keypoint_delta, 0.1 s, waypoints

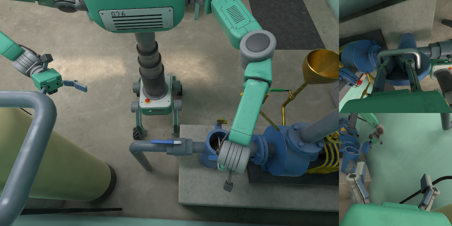R -353 501 320, 77 7 -63, -56 -38 -73, 116. L 205 732 147, 21 97 8, -98 21 6, 0. Base. Camera 1553, -4 89 46, 100 4 0

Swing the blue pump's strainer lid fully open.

R501499501500500499500500499 L499504486498500514507497513 B500500500
